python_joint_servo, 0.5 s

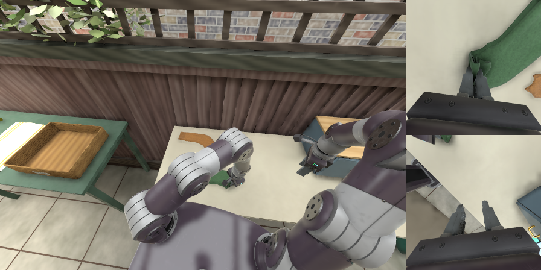R joints 20 25 -5 118 0 42 90, 400 -315 1102, 0 0 -100, 94 -35 0, 38. L joints -40 61 16 88 -11 18 2, 378 -58 826, 1 7 -100, 75 66 5, 9. Torso joints 796. Base. Camera 16 18 1667, 61 17 -77, 27 -96 0
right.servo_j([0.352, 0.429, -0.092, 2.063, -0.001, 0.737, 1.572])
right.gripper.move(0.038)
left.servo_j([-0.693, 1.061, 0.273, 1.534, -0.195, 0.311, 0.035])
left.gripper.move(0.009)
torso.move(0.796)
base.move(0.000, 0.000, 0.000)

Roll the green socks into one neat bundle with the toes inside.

right.servo_j([0.352, 0.427, -0.092, 2.066, -0.001, 0.736, 1.572])
left.servo_j([-0.470, 1.067, 0.225, 1.493, 0.506, 0.572, -0.727])
left.gripper.move(0.005)
